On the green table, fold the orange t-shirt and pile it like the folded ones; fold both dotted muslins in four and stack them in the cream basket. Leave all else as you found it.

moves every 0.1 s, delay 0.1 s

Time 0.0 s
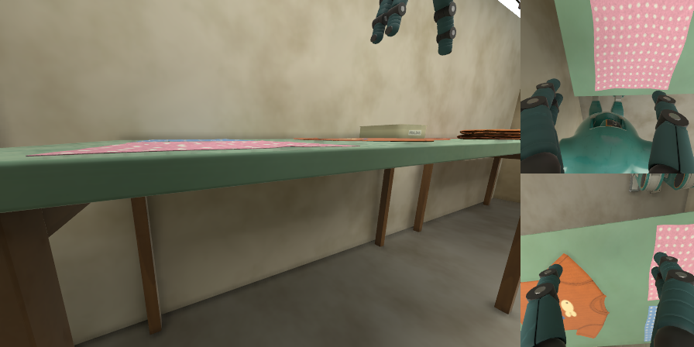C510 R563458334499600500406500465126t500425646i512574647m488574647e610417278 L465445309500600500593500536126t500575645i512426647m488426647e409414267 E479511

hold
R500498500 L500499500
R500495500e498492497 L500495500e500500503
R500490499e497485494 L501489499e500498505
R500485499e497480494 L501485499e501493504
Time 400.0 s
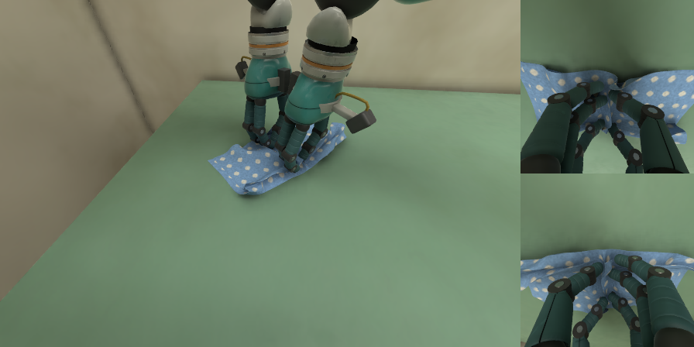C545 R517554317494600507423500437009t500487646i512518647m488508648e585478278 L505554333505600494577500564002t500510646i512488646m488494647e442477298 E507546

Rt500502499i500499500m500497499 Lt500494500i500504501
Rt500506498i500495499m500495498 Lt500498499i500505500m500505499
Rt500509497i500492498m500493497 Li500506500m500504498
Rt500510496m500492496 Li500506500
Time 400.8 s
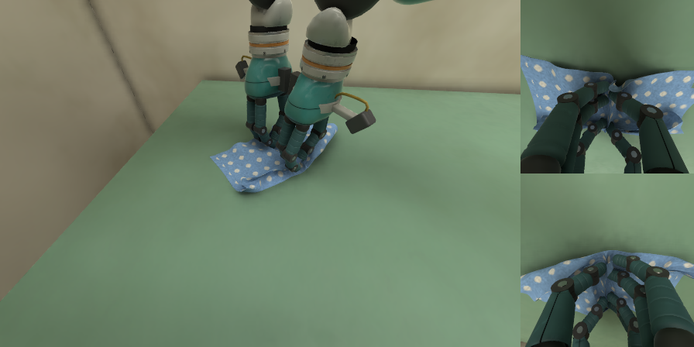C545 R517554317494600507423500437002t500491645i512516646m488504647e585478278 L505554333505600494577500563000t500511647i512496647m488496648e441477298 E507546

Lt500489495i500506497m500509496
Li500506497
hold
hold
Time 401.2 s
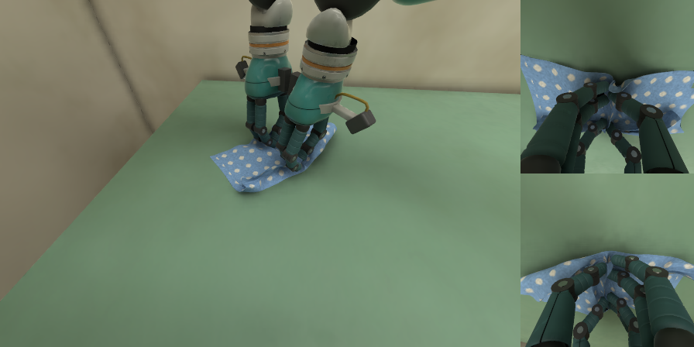C545 R517554317494600507423500437000t500492645i512513646m488505647e585478278 L505554332505600494577500563000t500510646i512495646m488496647e441477298 E507546

hold
R501501500t500508497i500495499m500491497 L499501501t500488495i500507497m500510496
R501500500t500512494i500491497m500488494 Lt500483492i500511495m500514493
Rt500514493i500490496m500486493 L499500501t500482491i500512494m500515493
hold
Lt500482491i500512494
hold
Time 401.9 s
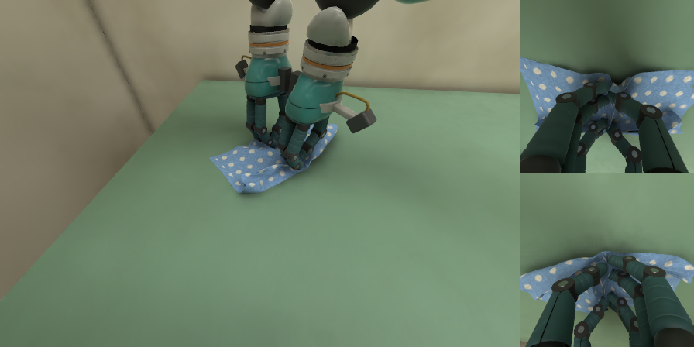C545 R518554318495600507423500437000t500493644i512509644m488505647e585478278 L505554332506600493577500563000t500509646i512496646m488497647e441477298 E507546

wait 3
L499501501
R500500499 L499500501
R500497499 L499497501
R501494499 L499494502
R501491499 L499491502
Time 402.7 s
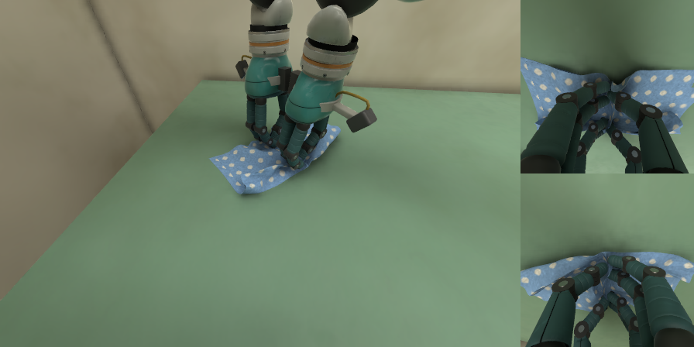C545 R518553318495600507423500437000t500493644i512509644m488505647e585477278 L506553332506600493577500563000t500509646i512496646m488497647e441476298 E507546

R500490499 L499489501
R500490498 L498489501
R500490498 L498489501
R500489499 L499489501
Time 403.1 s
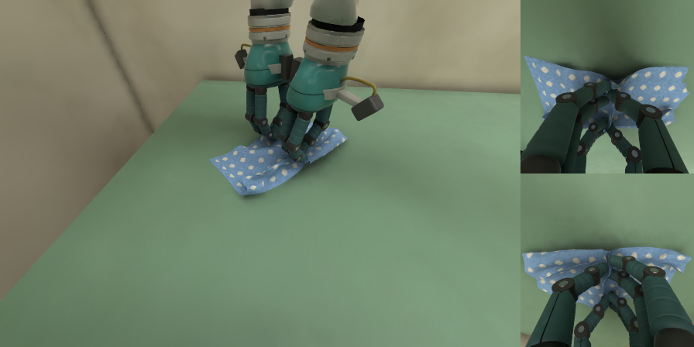C545 R518549318495600507423500437000t500493644i512509644m488505647e586475278 L505549332506600494577500563000t500509646i512496646m488497647e440474298 E507546

R500489499 L499489502
R500489499 L499489502
R501490499e501491502 L499490502
R501492499 L499492501
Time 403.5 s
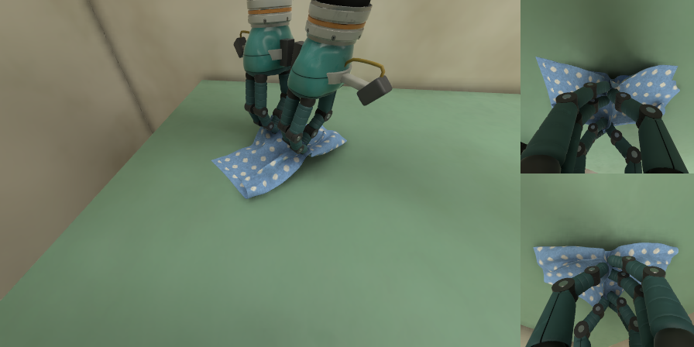C545 R518544317494600507423500437000t500493644i512509644m488505647e586473279 L506544332506600493577500563000t500509646i512496646m488497647e440472299 E507546

R500495499 L499495501
hold
hold
hold
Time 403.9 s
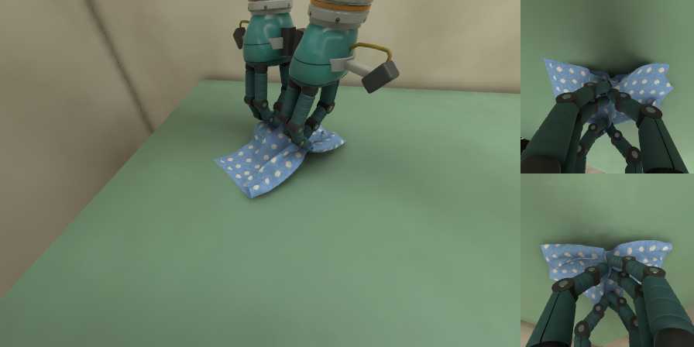C545 R518542318495600507423500437000t500493644i512509644m488505647e586470279 L506542332506600493577500563000t500509646i512496646m488497647e439470299 E507546

hold
R500504499 L499503501
R500508499 L499507501
R500511498 L499511501
R501512499 L499513501
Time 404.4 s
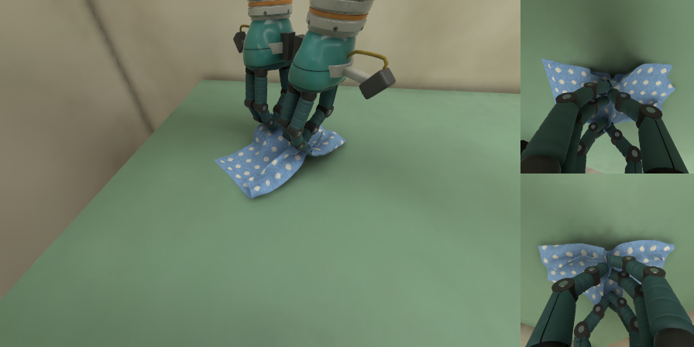C545 R518544317495600507423500437000t500493644i512509644m488505647e586472279 L506544332506600493577500563000t500509646i512496646m488497647e440472299 E507546

R501513499 L498513502
R500513499 L498513502
R500514498 L499513501
R501514498 L499513501
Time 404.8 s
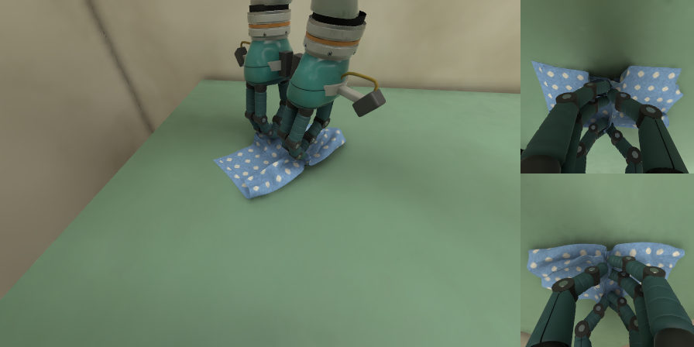C545 R518550317494600507423500437000t500493644i512509644m488505647e585475279 L506550332506600493577500563000t500509646i512496646m488497647e440475298 E507546

R501512499 L499511502
R500510499 L499509502
L498506501
hold
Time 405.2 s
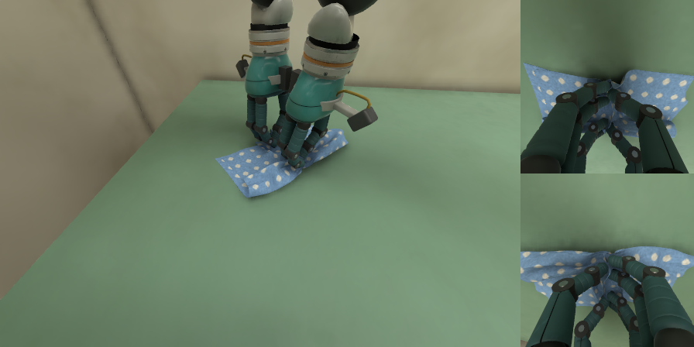C545 R518553318495600507423500437000t500493644i512509644m488505647e585477278 L506553332506600493577500563000t500509646i512496646m488497647e441477298 E507546

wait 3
Rt500510495i500497499m500489495 Lt500486493i500509496m500511494
Rt500496499i500506501m500503498 Lt500500497i500495499m500496498
Rt500481501i500517502m500519499 Lt500516500i500480501m500480500
Rt500476502i500521503m500522500 Lt500522500i500477501m500476500
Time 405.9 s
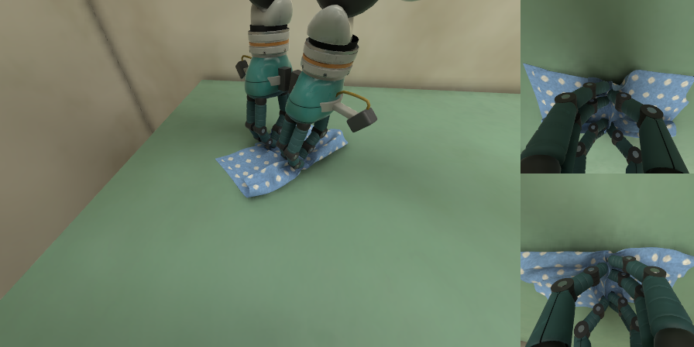C545 R518554317495600507423500437006t500488644i512513644m488509646e585477278 L505554332505600493577500563003t500512644i512490646m488492646e441477298 E507546

Rt500479501i500520502m500525500 L500500501t500521501i500479501m500473500
Rt500486500i500516501m500517500 Lt500511500i500484500m500479499
R500501500t500492500i500511500m500507500 Lt500503500i500488500m500492500
Rt500497501i500508501m500500501 Li500491500m500500501
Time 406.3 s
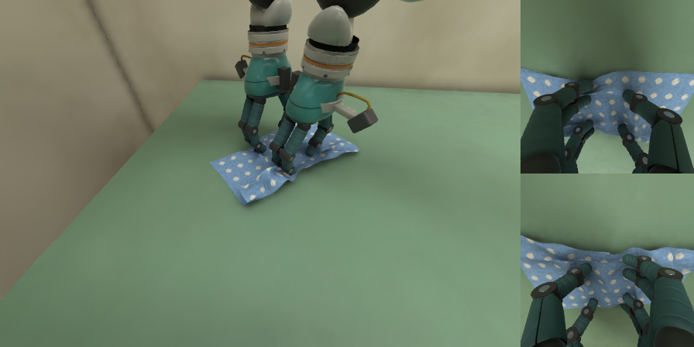C545 R518554317495600507423500437047t500467645i512531646m488532646e585477278 L505554333505600494577500564045t500531645i512470646m488467646e441477298 E507546

Rt500503500i500499500m500497500 Lt500499500i500497500m500500501
Rt500511498i500491499m500493499 Lt500496499i500505500m500502500
Rt500516496i500486498m500489498 Lt500492498i500510499m500505499
Rt500514497i500487498m500490498 Lt500491498i500511499m500507499
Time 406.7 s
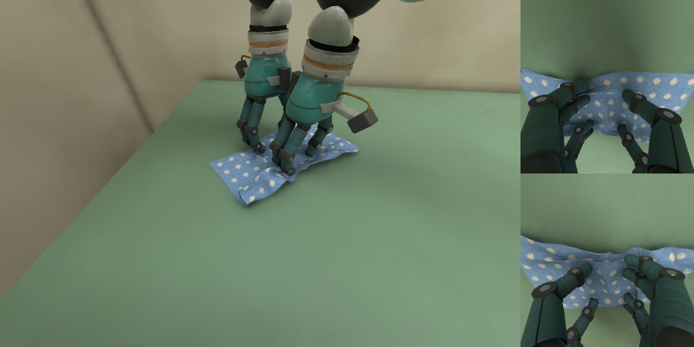C545 R518554317495600507423500437034t500475644i512527645m488526646e585477278 L505554333505600494577500564041t500527645i512470646m488469646e441477298 E507546

Rt500507499i500492499 Lm500505499
Rt500502501i500496500m500497500 Lt500497500i500504500
Rt500499502i500499501m500499501 Lt500509502i500494501m500497501
Rt500498501m500500501
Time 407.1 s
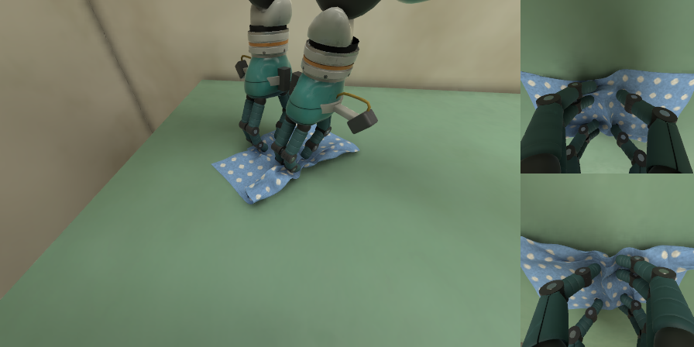C545 R518554317495600507423500437020t500482643i512519645m488520645e585477278 L505554333505600494577500564029t500522644i512477645m488474646e441477298 E507546

Rt500498501i500500501
Rt500498501m500500501
Rt500498501m500501501
Ri500501501
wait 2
Li500498501
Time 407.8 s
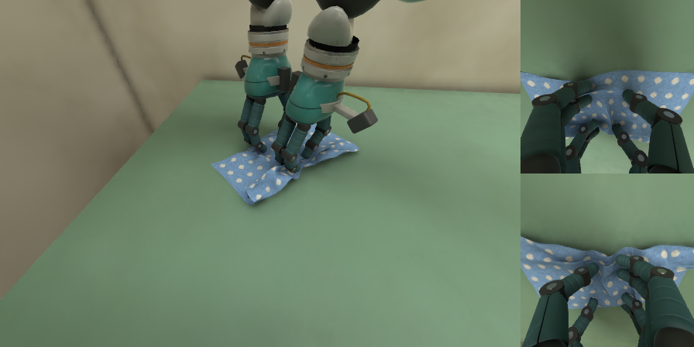C545 R518554317495600507423500437024t500479645i512519646m488521646e585477278 L505554333505600494577500564043t500531646i512470647m488471647e441477298 E507546

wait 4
R500496500 L500496500
R500491500 L500491500
R499486500 L500486501
R499484500t500491501i500509500m500508500 L500484500i500501500
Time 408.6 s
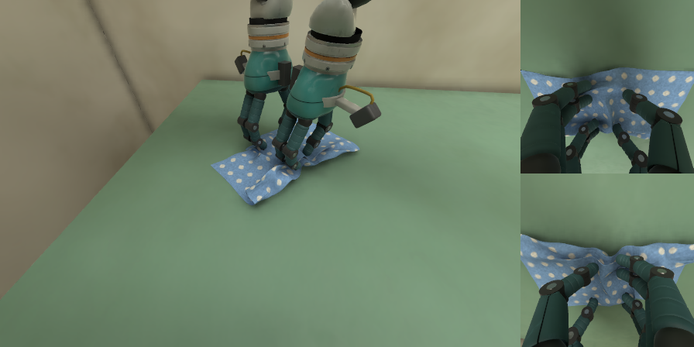C545 R518550317495600507423500437024t500479645i512520646m488521646e585475279 L505550333505600494577500564044t500531646i512469647m488470647e440475298 E507546

R500483500t500490501i500510500m500509500 L500483500
R501484500m500508500 L500484500
R501491500 L500490500
R500497500
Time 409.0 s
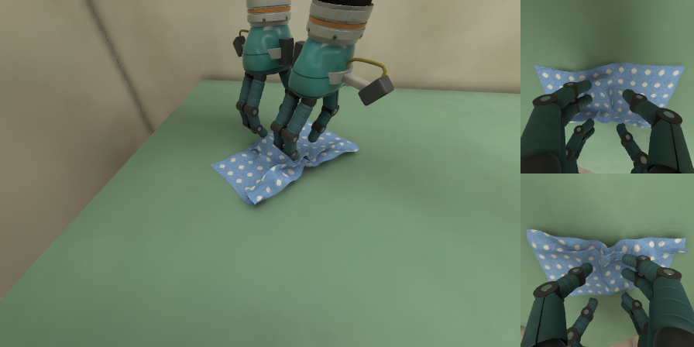C545 R518544317495600507423500437043t500470646i512530646m488529646e586472279 L505544333506600494577500564043t500531646i512470647m488470647e439471299 E507546

hold
hold
R501493499t500496500i500504500m500504500 L499493501t500504500i500496500m500496500
R502486498t500487500i500512500m500512500 L498487502t500512500i500488500m500488500
R502485498t500480500i500520500m500520500 L498486503t500520500i500480500m500480500
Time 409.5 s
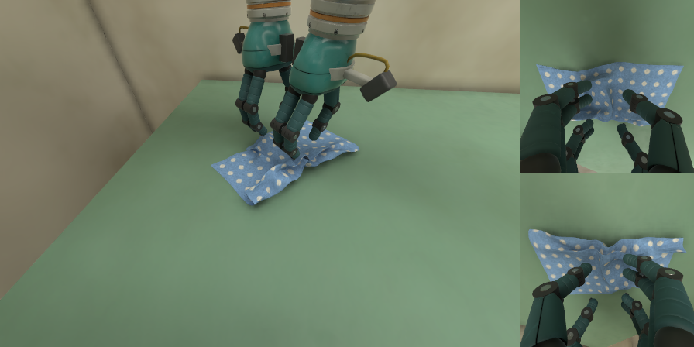C545 R518542317495600507423500437048t500467646i512532646m488532646e587470279 L505542333505600494577500564047t500533646i512468647m488469647e439470299 E507546

R502490497t500476500i500524500m500524500 L498490502t500524500i500476500m500476500
R501495499 L499494501i500482499
R500498500 Lm500490499
L500500500
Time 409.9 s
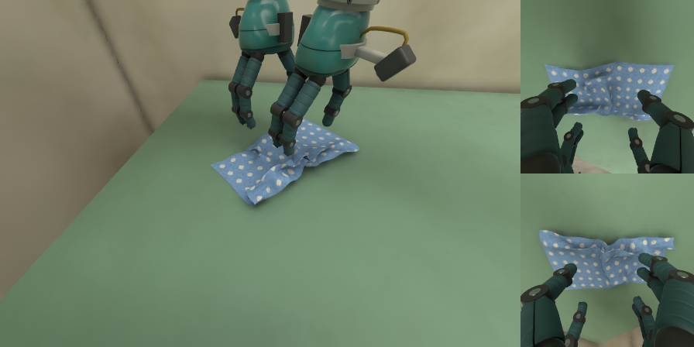C545 R519538316495600507423500437096t500443646i512556647m488556647e588469279 L504538334505600494577500564096t500557646i512444647m488445647e438468299 E507546

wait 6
L500500500
hold
hold
R501500499500499500500t500506500i500495500m500495500 L499500501500499500500t500489500i500509500m500509500
R502500499499497500500 L498500501500497500500t500485500i500512500m500512500
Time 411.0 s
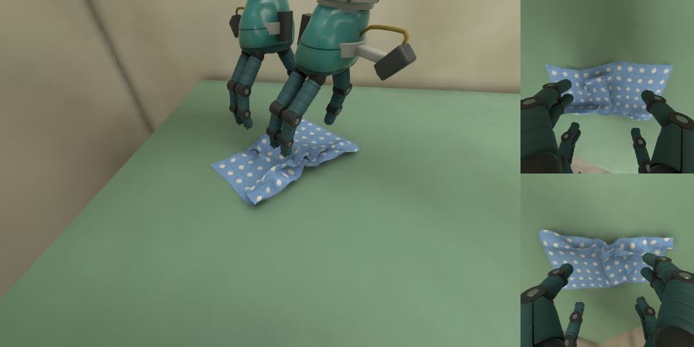C545 R519538316495600507423500436099t500441646i512557647m488557647e588468278 L504538334505600494577500564099t500559646i512442647m488442646e438468299 E507546

R504500499499495500500i500495500m500495500 L496500501500495500500t500488500i500512500m500512500
R506500499500494499500i500495500m500495500 L495500501500494501500i500512500m500512500
R507500498500492499500 L494500500501492501500i500511500m500510500
R508500499499490499500t500502500i500497500m500497500 L493500500501490501500t500497500i500505500m500505500
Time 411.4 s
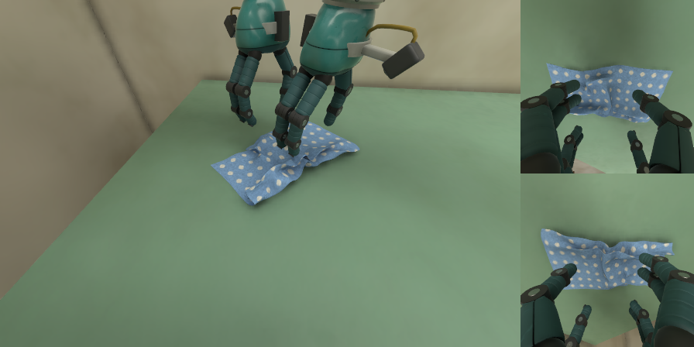C545 R521538315495600506428500430087t500447646i512551646m488551647e590468278 L502538334505600494572500570071t500545646i512457647m488458646e436468299 E507546

R509500499499488499500t500503500 L491500500501488501500t500494500i500504500m500504500
R510500500499488499500t500499500 L491500499500488501500t500501500i500503500m500503500
R510500501499488499500t500503500i500495500m500496500 L491500498500488501500t500491499i500511499m500511499
R510500502499487499500t500502500i500499500m500499500 L491500497501487501500t500498500i500501500m500501500
